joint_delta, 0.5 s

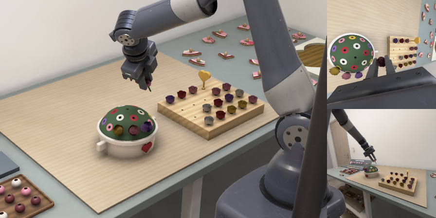R joints -17 35 84 -33 60 15, 550 40 196, 21 -44 -87, 26 -84 48, 21. Torso joints 530. Base. Camera -461 935 881, 63 -60 -50, -68 -74 3

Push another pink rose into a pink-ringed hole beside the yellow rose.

R334626366435671703495 B500500500
